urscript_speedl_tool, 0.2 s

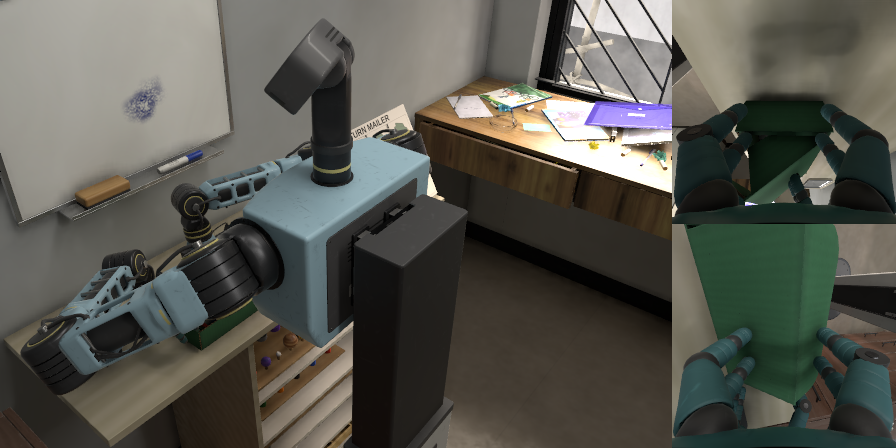R -281 906 1115, 15 98 -12, 76 -19 -62, 67, tips 19 -41 131, 19 42 131, -19 42 131, -19 -42 131. L -363 952 1052, 25 92 30, -77 0 64, 76, tips 19 46 131, 19 -46 131, -19 -45 131, -19 45 131. Base. Camera 1865, 0 55 84, 100 0 0

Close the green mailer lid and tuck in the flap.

speedl(in_tool([0.001, -0.041, 0.027, 0.07, -0.01, -0.01]), a=5) # right
rq_move(104) # right
set_thumb([0.000, 0.000, 0.000]) # right
set_index([0.000, 0.003, 0.005]) # right
set_middle([0.000, 0.000, 0.000]) # right
set_ring([0.000, 0.000, 0.000]) # right
speedl(in_tool([0.000, 0.000, 0.000, 0.00, 0.00, 0.00]), a=5) # left
rq_move(79) # left
set_thumb([0.000, 0.000, 0.000]) # left
set_index([0.000, 0.000, 0.000]) # left
set_middle([0.000, 0.000, 0.000]) # left
set_ring([0.000, 0.000, 0.000]) # left
set_base([0.000, 0.000, 0.00])
